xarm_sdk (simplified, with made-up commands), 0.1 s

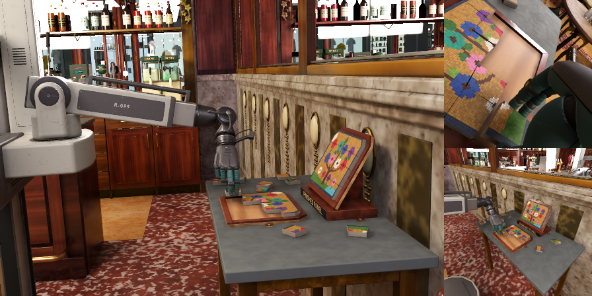R 569 -86 47, 1 5 -100, -13 -99 -5, 39, tips 15 17 122, 24 71 123, 7 70 123, -8 28 65, -17 31 57. Base. Camera 312 -1484 410, 16 97 -16, 98 -17 -4
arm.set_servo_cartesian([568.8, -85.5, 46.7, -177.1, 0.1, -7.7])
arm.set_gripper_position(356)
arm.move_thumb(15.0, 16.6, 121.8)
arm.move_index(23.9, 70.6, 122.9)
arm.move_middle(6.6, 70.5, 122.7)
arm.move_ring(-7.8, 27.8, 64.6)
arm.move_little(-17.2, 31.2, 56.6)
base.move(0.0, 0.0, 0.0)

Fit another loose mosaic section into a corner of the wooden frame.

arm.set_servo_cartesian([569.1, -86.2, 44.5, -177.0, 0.4, -7.7])
arm.set_gripper_position(223)
arm.move_thumb(16.9, 36.1, 117.4)
arm.move_index(22.6, 60.0, 121.0)
arm.move_middle(5.9, 62.2, 119.9)
arm.move_ring(-7.9, 27.7, 64.5)
arm.move_little(-16.6, 31.0, 57.8)
base.move(0.0, 0.2, 0.0)
